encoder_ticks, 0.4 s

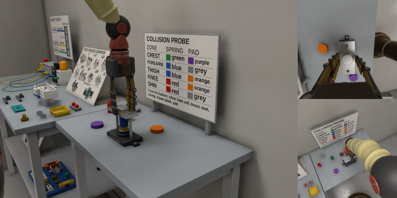R joints -12 23 30 91 0 35 80, 592 117 121, 0 0 -100, -93 -37 -1, 53. Torso joints 327. Camera 467 -797 422, 23 93 -28, 97 -24 -3
1916,2315,2386,3087,2052,2445,2956,53,327

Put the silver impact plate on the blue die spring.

1916,2316,2387,3087,2053,2445,2955,67,327
